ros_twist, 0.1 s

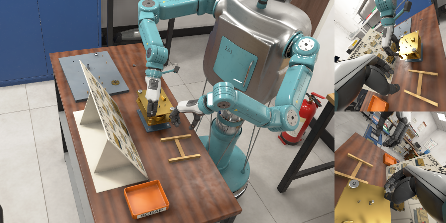R 564 -42 970, 4 3 -100, 75 66 5, 9, tips 11 35 123, 24 57 125, 6 61 126. L 558 124 1031, 0 0 -100, -42 91 0, 33, tips 16 -23 124, 21 -71 126, 4 -71 126. Base. Camera 1267 646 1892, -55 -48 -68, -73 67 12

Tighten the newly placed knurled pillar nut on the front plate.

right_twist: {linear: {x: 0.000, y: 0.000, z: 0.000}, angular: {x: 0.03, y: 0.01, z: -1.13}}
right_gripper: {position: 0.000}
right_thumb: {thumb_x: 0.000, thumb_y: 0.000, thumb_z: 0.000}
right_index: {index_x: 0.000, index_y: 0.000, index_z: 0.000}
right_middle: {middle_x: 0.000, middle_y: 0.000, middle_z: 0.000}
left_twist: {linear: {x: 0.000, y: 0.000, z: 0.000}, angular: {x: 0.00, y: 0.00, z: 0.00}}
left_gripper: {position: 0.034}
left_thumb: {thumb_x: 0.000, thumb_y: 0.000, thumb_z: 0.000}
left_index: {index_x: 0.000, index_y: 0.000, index_z: 0.000}
left_middle: {middle_x: 0.000, middle_y: 0.000, middle_z: 0.000}
cmd_vel: {linear: {x: 0.000, y: 0.000}, angular: {z: 0.00}}
